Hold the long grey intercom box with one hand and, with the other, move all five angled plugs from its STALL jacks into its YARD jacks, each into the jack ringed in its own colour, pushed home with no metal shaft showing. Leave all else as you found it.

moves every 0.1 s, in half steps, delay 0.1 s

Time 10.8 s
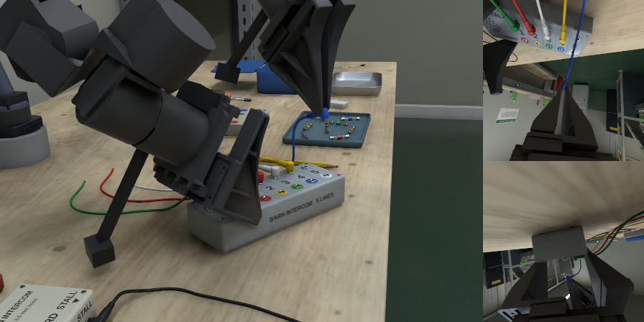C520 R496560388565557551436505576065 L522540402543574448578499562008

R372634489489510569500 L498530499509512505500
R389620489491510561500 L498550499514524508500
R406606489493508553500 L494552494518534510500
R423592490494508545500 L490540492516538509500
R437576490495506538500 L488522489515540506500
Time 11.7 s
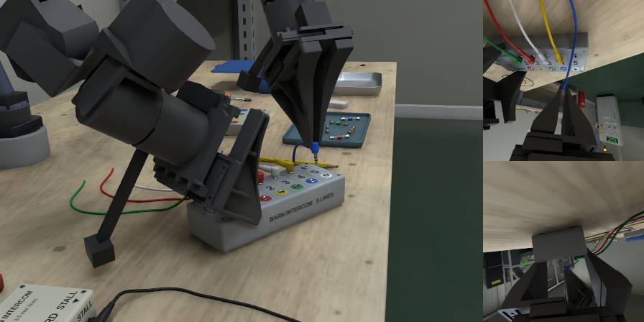C520 R497559387566556550436506577065 L519549400519584450595497532008

L499516497505512503500
hold
R451562494
hold
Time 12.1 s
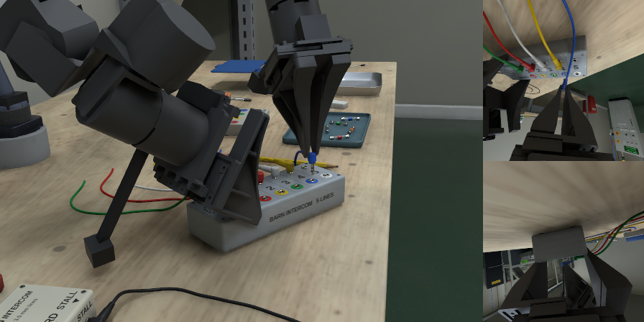C520 R497559387566556550436506577065 L519551399513587452597498522008

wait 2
L500512500
L498518499
L502524501
L500528504504500505500
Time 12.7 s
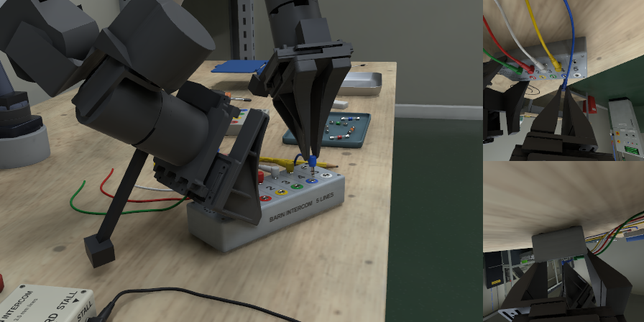C520 R497559387566556550436506577065 L519552399513586451597498522008

L495534509508500507500
L490544515511500509500
L487554520513500509500
L484560525517500511500
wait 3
L484562525
L483564527
L485572528518500512500
L479582534524500515500
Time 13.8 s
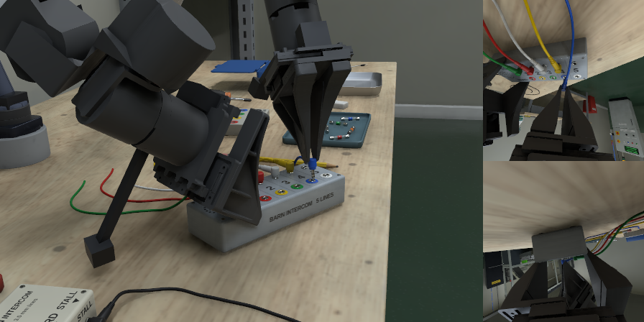C520 R497559387566556550436506577065 L519553399513586451597498522008

L479592543527500517500
L474600547531500519500
L469604552533500518500
L469606552
hold
hold
L471606553
L469606552
L471610553534500521500
L470616554
L463626559540500522500
L461636567544500524500
L461644575547498526500
L455648578549500527500
L458650580
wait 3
L456652581
L456654581
L453660581551498528500
L449670588556498531500
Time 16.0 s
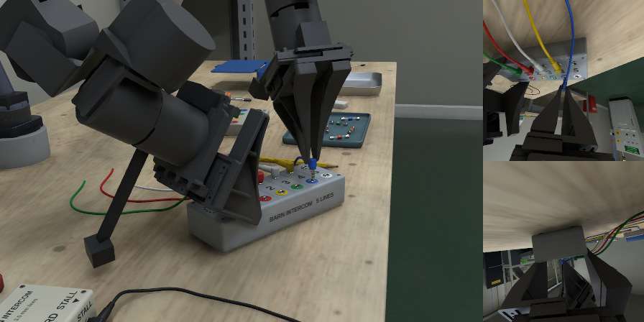C520 R497559387566556550436506577065 L518553399513586451598498522008

L446680598560498533500
L443686603561498534500
L441690607565498536500
L440692609
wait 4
L438696608
L437700609567500537500
L435708617570498539500
L430718623574498541500
L425722628577500542500
L427724633577498542500
L424726634
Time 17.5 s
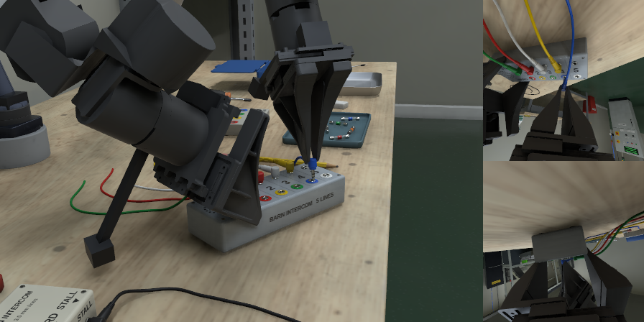C520 R497559387566556550436506577065 L518554400512587453597498522008

L421724630577500542500
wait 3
L425724632
L424728634
L425734637579500543500
L420742645582500545500
L413744650586500547500
L410746656588500548500
L409748662589500549500
L406750663
hold
hold
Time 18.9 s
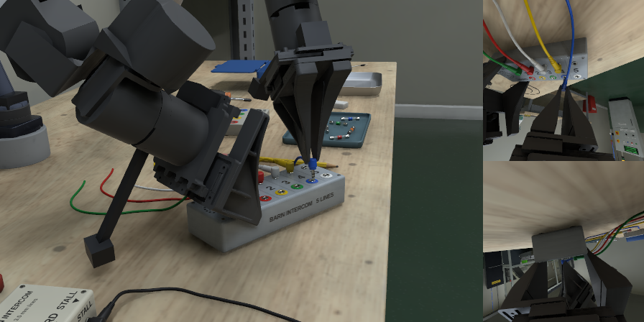C520 R497559387566556550436506577065 L518556400512588454598498522008

L408748664
R500500500500500500500 L500500500500500500500
hold
hold
hold
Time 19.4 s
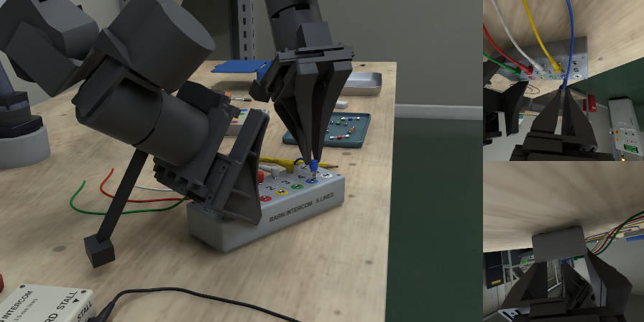C520 R497559387566555551436507576065 L519553398513585450597498522008

hold
L493520521511500504500
L494516524513500505500
L483508527524502506500
L475500532534502509500
L479504530529502509500
L486508517518502505500
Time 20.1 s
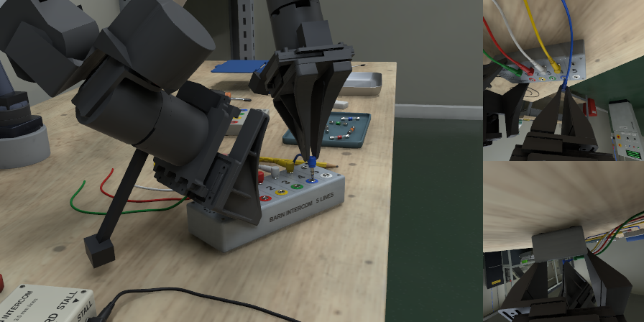C520 R497559387566556551436507576065 L517553401511590458598498521008

hold
L498504499502500501500
hold
hold
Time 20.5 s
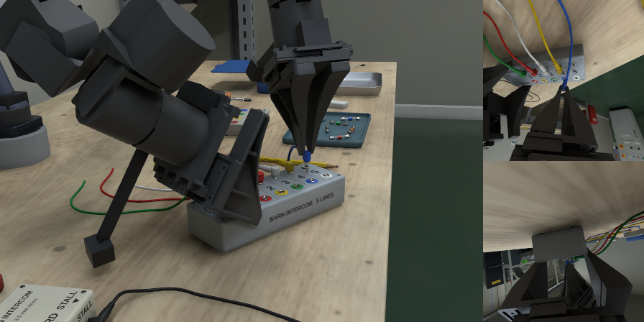C520 R497559387566556551436507576065 L516555404507594466598500521008

hold
hold
R489514499499502506500 L510472490487500495500
R481526497498502512500 L515456490481498494500
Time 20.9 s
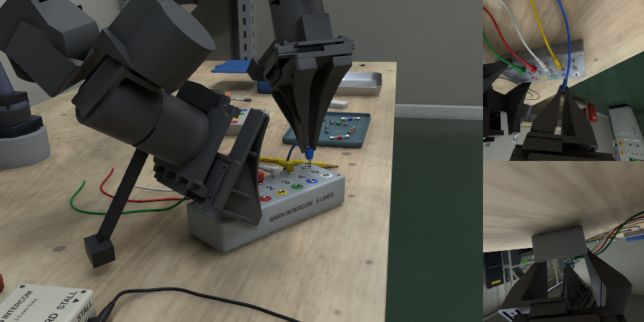C520 R497559387566556551436507576065 L515557404506594468598501521008

R473536494498504517500 L511458488479500493500
R465546497499504522500 L506496497488500498500
R455556494498506529500 L504512502494500499500
R449564497496506532500 L502514505
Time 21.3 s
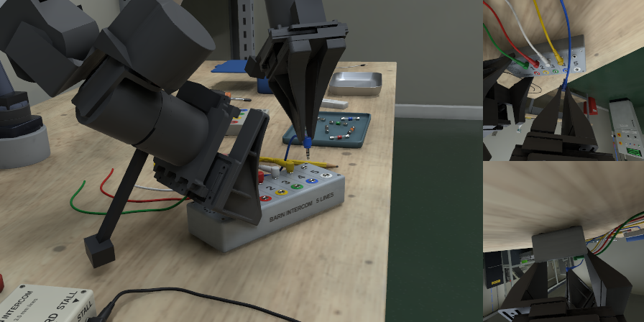C520 R497559387566556550436506577065 L517551401510590457598499521008

R448566494
hold
R447566493498506533500
hold
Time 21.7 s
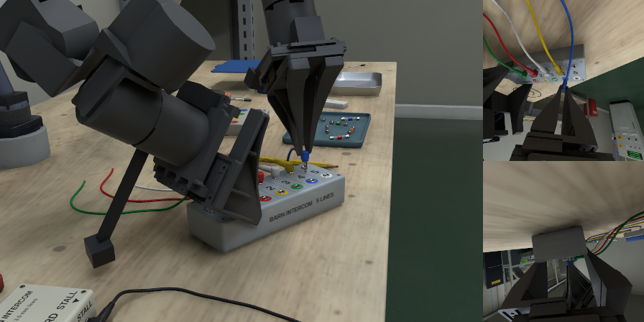C520 R497560387566556550436506576065 L517551401511589455598499521008

hold
hold
L504518497
L507520492
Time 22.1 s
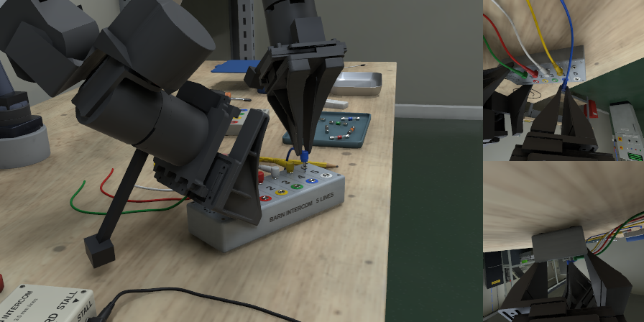C520 R497559387566556550436506576065 L517551402511589455598499521008

L507522495502498501500
L507516499500498500500
L507514499
hold
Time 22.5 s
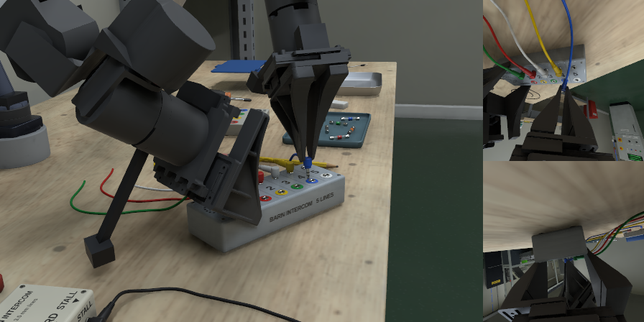C520 R497559387566556550436506576065 L518553400511589455598499522008

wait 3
L504502500498500499500
L506490501
L508486498494500499500
L509482491492500498500
L508490490
L507496492496500500500
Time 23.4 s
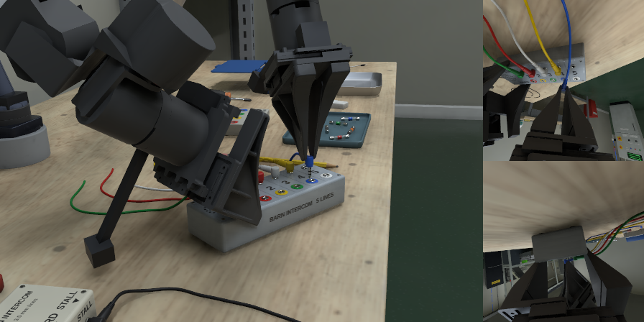C520 R497559387566556550436506576065 L518552400511588454598499522008

L509502496
L506506494498500499500
L506508494
hold
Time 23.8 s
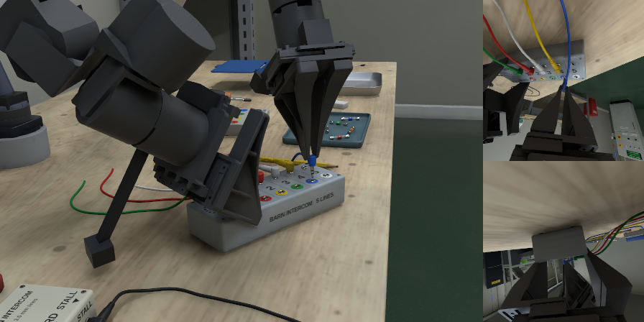C520 R497559387566556550436506576065 L519552399511588453598499521008

hold
hold
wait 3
L494524503504500505500
L485542510509502509500
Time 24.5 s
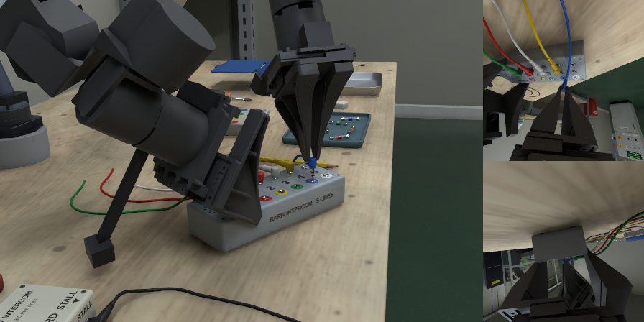C520 R497559387566556550436506576065 L519552399511588453598499522008

L485544515510500510500
L481542514511500513500
L478544515511502513500
L475546516513502514500
L483554523516500513500
L492558527518498510500
L489560528
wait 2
L485578531525500514507
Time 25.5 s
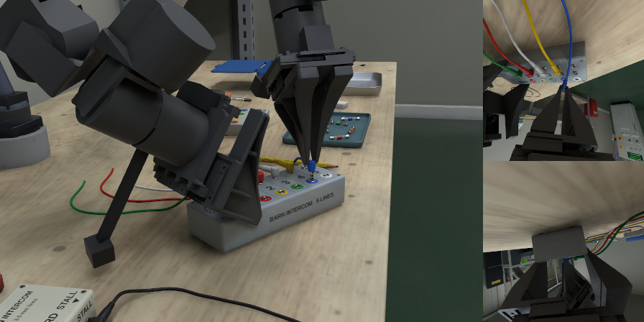C520 R497559387566556550436506576065 L519553399510588453598500521008

L484596537532500517500
L478610547537500520500
L475618554537500520500
L473622561539500521500
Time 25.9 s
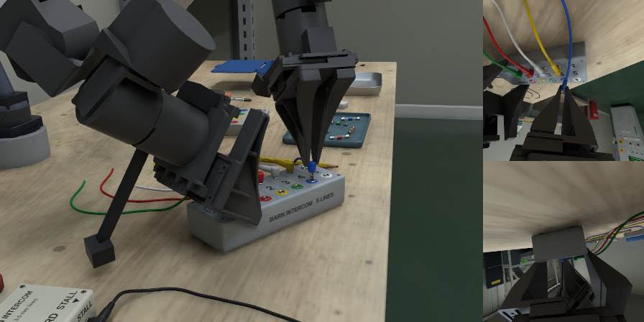C520 R497559387566556550436506576065 L518555400508590457598501521008

L465638572544500524500
L460650581549500527500
L456658588553498529500
L454664591556498531500
L453670597558498532500
L450674603561498534500
L450676603
L458660589554500530500
L466638570544500524500
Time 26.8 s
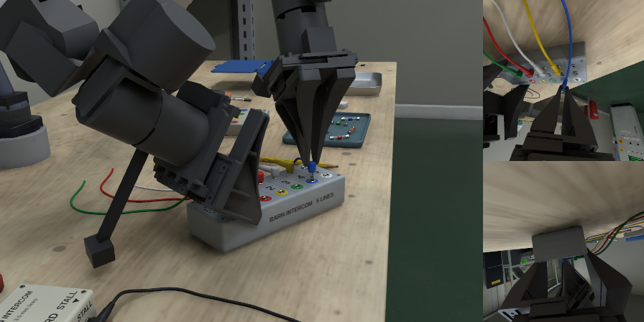C520 R497560387566556550436506576065 L519554400509589456598501521008

L474618556535498519500
L482596540528498515500
L489576528521500512500
L498554517512500507500
L501536503505500503500
L506522494500500500500
L510518494498500499500
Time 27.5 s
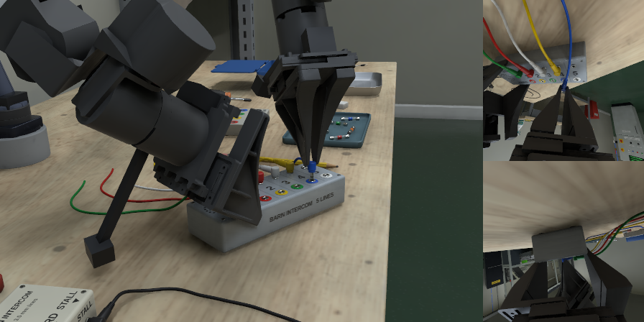C520 R497559387566556550436506576065 L519553399509588454598501521008

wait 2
L503528499504500502505
L499538506509500505500
L498550512512500507500
L494562519518500510500
L489572524521500512500
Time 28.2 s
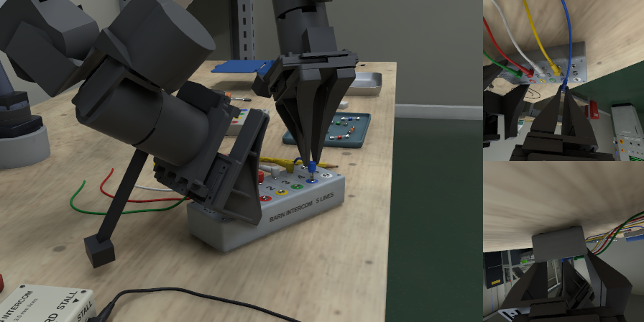C520 R497559387566556550436506576065 L519554399508589455598501521008

L487584532526500514500
L481596540530500516500
L478608552535500519500
L475618562539500521500
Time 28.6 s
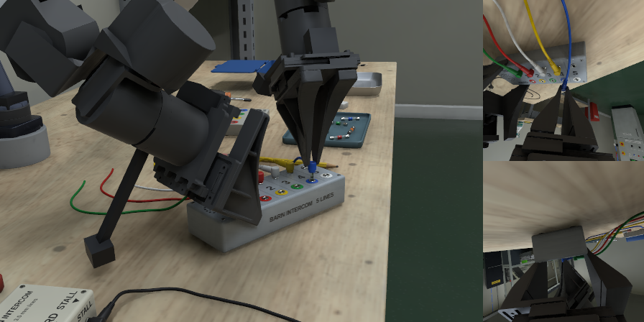C520 R497559387566556550436506576065 L518556400506591459598503520008

L467628569545500522500
L464640578548500524500
L460654590555498528500
L452670599561498531500
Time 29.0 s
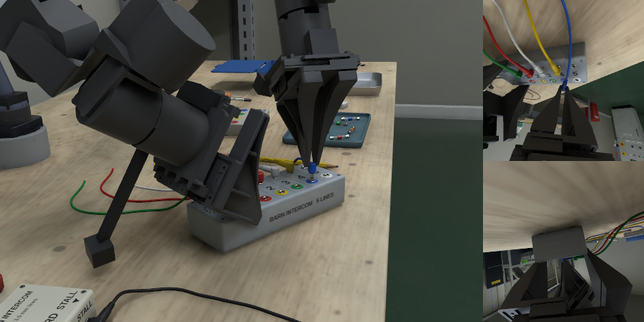C520 R497560387566556550436506576065 L519555400507590458598502520008

L446688610567498537500
L445692616571498537500
L443696617
L453674602562498532500
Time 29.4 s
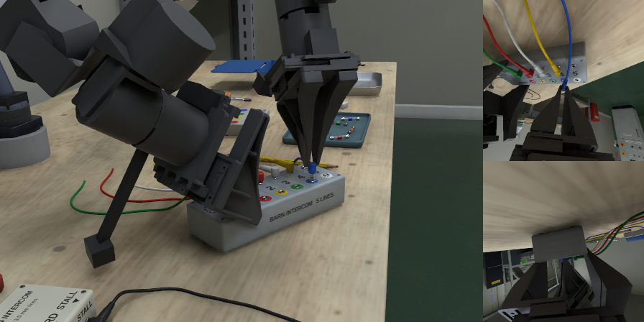C520 R497560387566556550436506576065 L518555400506591458598502520008

L464652585551498528500
L470634568544500524500
L477612549535500519500
L486584533525500514500
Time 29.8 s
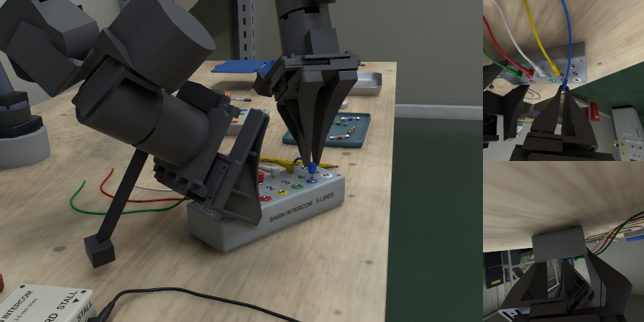C520 R497560387566556550436506576065 L519555399506590457598503520008

L499552515512500507500
L505522496500500500500
L512494482489500494500
L515488481489500491500
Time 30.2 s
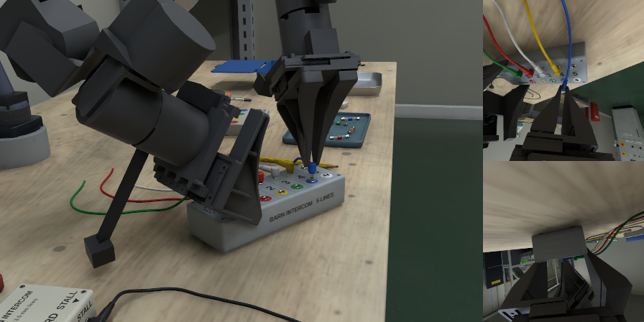C520 R497559387566556550436506576065 L518556399505590458598504520008

hold
hold
L507512495498500499510
L503516495
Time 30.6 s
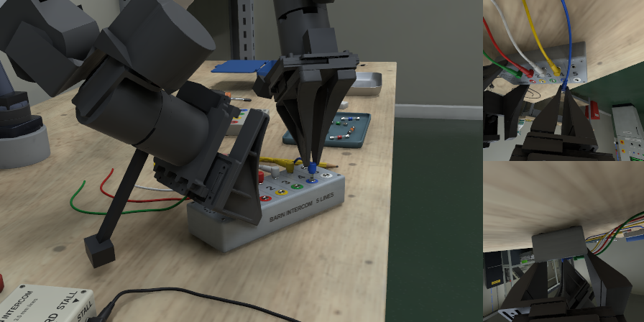C520 R497559387566556550436506576065 L519552398508588453598502520008

hold
L504508497
L506500501498500499500
L508492502495498497500
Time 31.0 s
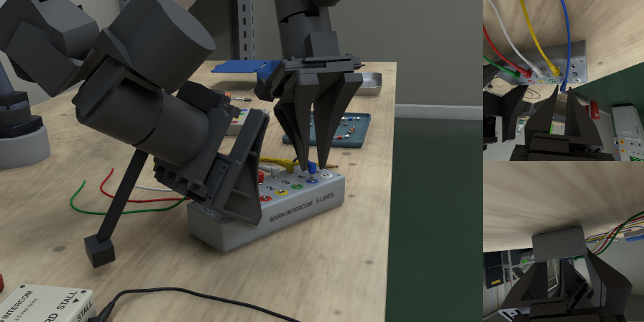C520 R497559387566556550436506576065 L520554397508588453598502520018

L498496499496500495500
L492498498497500496500
L498498499497498496500
L498498499496498495500
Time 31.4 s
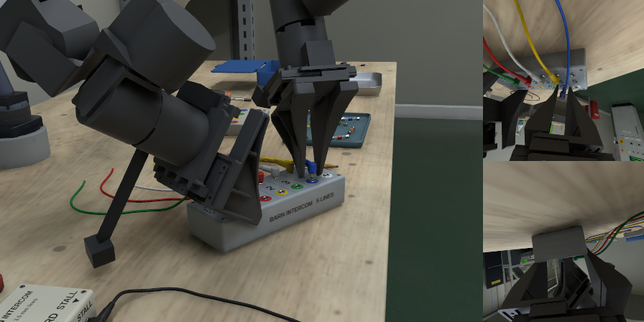C520 R497559387566556551436506576065 L520553396510586451598500520018

L495504502
L494512503501500498500
L492520507504500502500
hold
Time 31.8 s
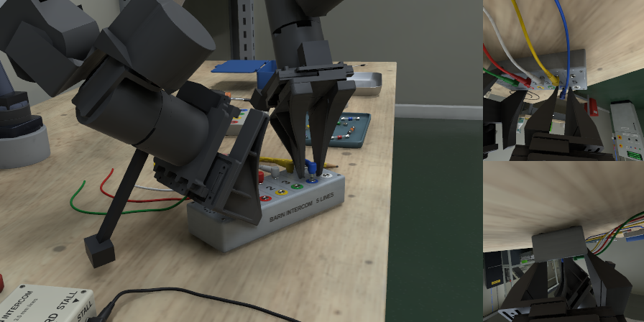C520 R497559387566556550436506576065 L521550395514583446598497521018

hold
hold
hold
hold
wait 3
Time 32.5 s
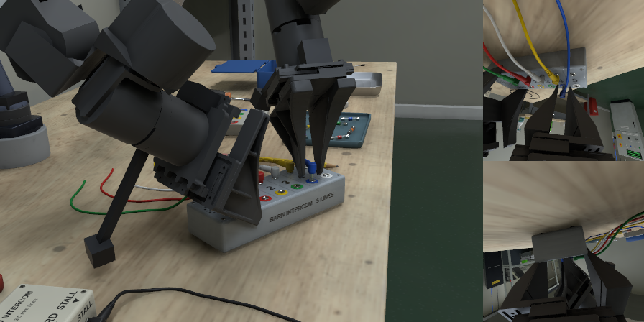C520 R497559387566556550436506576065 L519554397512585449598499521018

hold
hold
hold
L496504498
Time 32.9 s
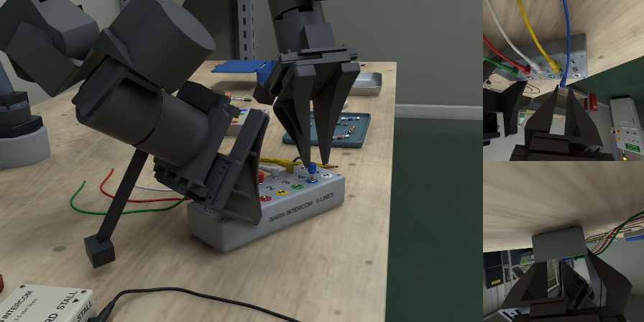C520 R497559387566556550436506576065 L520553397513585448598498521018

L494506499503500504500
hold
L494506499
hold
